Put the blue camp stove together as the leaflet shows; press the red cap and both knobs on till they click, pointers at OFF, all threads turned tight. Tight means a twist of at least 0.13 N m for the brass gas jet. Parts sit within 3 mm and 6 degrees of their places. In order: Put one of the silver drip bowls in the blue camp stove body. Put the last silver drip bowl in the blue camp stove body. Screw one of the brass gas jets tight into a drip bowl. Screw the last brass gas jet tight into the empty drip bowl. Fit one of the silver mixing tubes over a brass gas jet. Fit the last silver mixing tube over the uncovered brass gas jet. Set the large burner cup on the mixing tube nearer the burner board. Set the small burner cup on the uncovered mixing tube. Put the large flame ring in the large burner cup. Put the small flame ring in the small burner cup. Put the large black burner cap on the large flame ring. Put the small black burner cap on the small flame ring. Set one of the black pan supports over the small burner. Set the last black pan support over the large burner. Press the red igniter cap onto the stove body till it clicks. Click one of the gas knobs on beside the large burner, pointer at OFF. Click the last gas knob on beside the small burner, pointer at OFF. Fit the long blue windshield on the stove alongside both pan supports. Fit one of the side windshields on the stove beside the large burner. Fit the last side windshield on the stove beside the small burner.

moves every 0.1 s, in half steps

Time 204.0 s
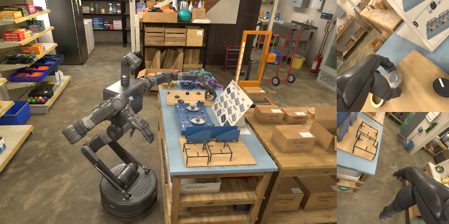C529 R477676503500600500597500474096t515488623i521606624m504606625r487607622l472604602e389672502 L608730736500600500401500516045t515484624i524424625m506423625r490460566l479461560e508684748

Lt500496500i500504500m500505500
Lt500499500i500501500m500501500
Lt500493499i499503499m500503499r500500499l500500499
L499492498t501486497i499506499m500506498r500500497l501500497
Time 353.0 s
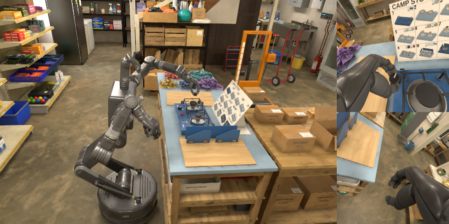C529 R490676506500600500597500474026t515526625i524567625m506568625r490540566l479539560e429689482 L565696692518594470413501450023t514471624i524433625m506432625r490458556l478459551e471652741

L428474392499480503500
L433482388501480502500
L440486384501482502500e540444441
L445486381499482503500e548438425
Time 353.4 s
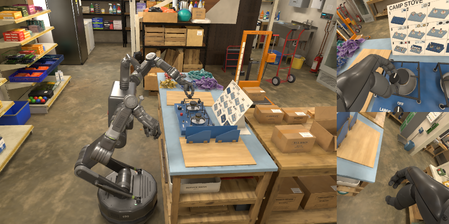C529 R490676506500600500597500474026t515526625i524567625m506568625r490540566l479539560e429689482 L553692669522594473421501439023t514471624i524433625m506432625r490457556l478459551e476642734

L450488378498480501500e553438410
L457494377498482501500e557446396
L463504375501482502500e559454385
L470514376501484502500e559466373
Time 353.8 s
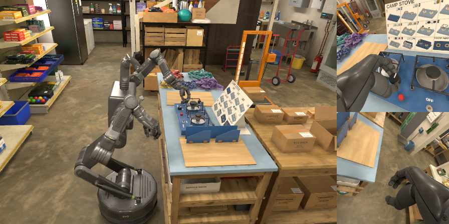C529 R490676506500600500597500474026t515526625i524567625m506568625r490540566l479539560e429689482 L544692645525594476430501429023t514471624i524433625m506432625r490457556l478459551e487631714

L475532380498484501500e557482370
L482554387498486501500e556500371
L488572409498490501500e552518388
L493586437498492501500
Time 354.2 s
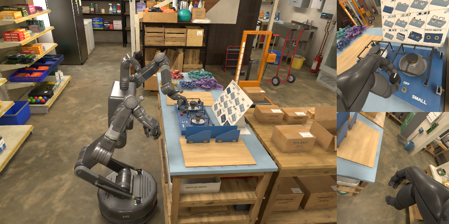C529 R490676506500600500597500475026t515526625i524567625m506568625r490540566l479539560e429689482 L541703624526594479436500423023t514471624i524433625m506432625r490457556l478459551e498630689

L496578465
L498560485
L500534496
hold
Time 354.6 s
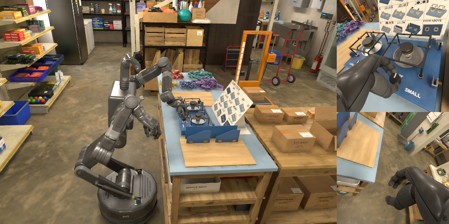C529 R490676506500600500597500475026t515526625i524567625m506568625r490540566l479539560e429689482 L541714620526594478437500422023t514471624i524433625m506432625r490457556l478459551e503636682

hold
hold
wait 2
L500498504t505467487
L501498506
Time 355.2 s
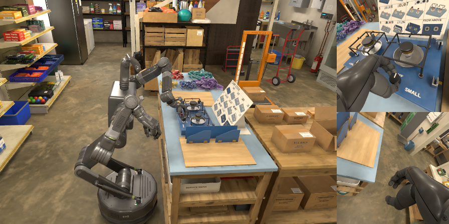C529 R490676506500600500597500474026t515526625i524567625m506568625r490540566l479539560e429689482 L540714621526594478437500422023t515471624i524433625m506433625r490457556l478459551e503636682

hold
hold
hold
hold
L499502503500506500500
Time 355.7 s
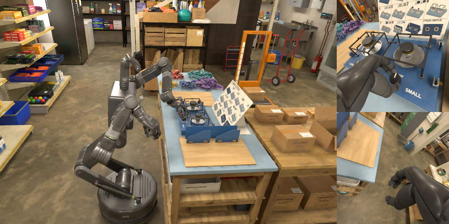C529 R490676506500600500597500474026t515526625i524567625m506568625r490540566l479539560e429689482 L541714621526594478437500422023t516471624i524433625m506433625r490457556l478459551e503636682

L500504504500512500500
L500508504500510500500
L500508504e507514503
L499510503e511522503
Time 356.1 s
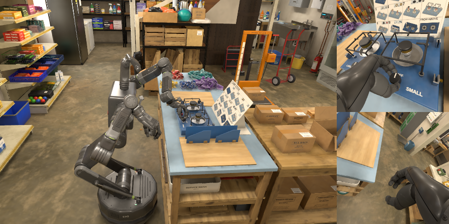C529 R490676506500600500597500474026t515526625i524567625m506568625r490540566l479539560e429689482 L540715621525594477433500426023t516471624i524433625m506433625r490457556l478459551e504637684

L501512502e515528505
L501512502e514526503
L501510502e513526502
L501510502e511522503
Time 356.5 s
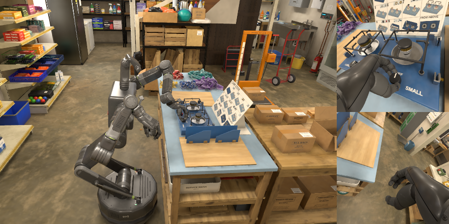C529 R490676506500600500597500474026t515526625i524567625m506568625r490540566l479539560e429689482 L540718621525594477433500426023t516471624i524433625m506433625r490457556l478459551e506642685

L501510502t503467486e511524503
L499508503
hold
L501500502
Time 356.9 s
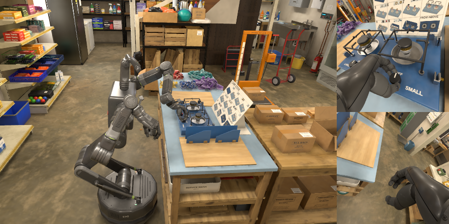C529 R490676506500600500597500474026t515526625i524567625m506568625r490540566l479539560e429689482 L540718621526594477433500426023t516472624i524433625m506433625r490457556l478459551e508645686

hold
hold
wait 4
L501504502500504500500t502467486
L501510502500506500500
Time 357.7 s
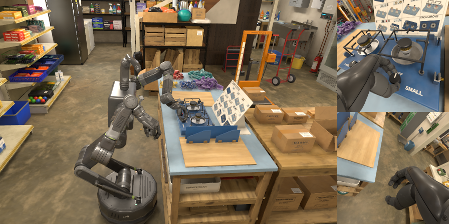C529 R490676506500600500597500474026t515526625i524567625m506568625r490540566l479539560e430689482 L541718621525594477432500426023t516472624i524433625m506433625r490457556l478459551e507645686

L499514503
L499518503e510524501
L501522502e513530502
L502524503e514536503
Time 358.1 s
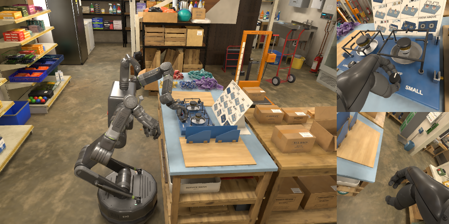C529 R490676506500600500597500474026t515526625i524567625m506568625r490540566l479539560e429689482 L540719621526594476431501427023t516472624i524433625m506433624r490457556l478459551e508648687

L502528503t503466485
L504500502500500500500e500498496
L501498502499500503500e498494497
hold
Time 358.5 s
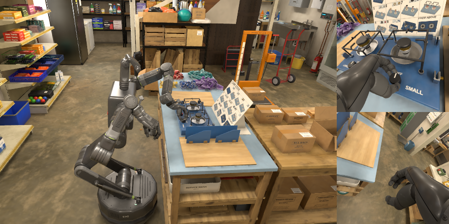C529 R490676506500600500597500474026t515526625i524567625m506568625r490540566l479539560e429689482 L541719621526594476431501428023t515472624i524433625m506434624r490457556l478459551e509648688

hold
hold
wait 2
L501496502501500502500
L501492502
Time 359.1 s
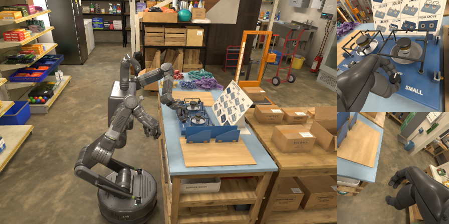C529 R490676506500600500597500474026t515526625i524567625m506568625r490540566l479539560e430689482 L540719621525594476431500428023t515472624i524433625m506433624r490457556l478459551e509649688

hold
hold
hold
L499498503
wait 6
Lt505466485
Lt503475491i498512496m499512495
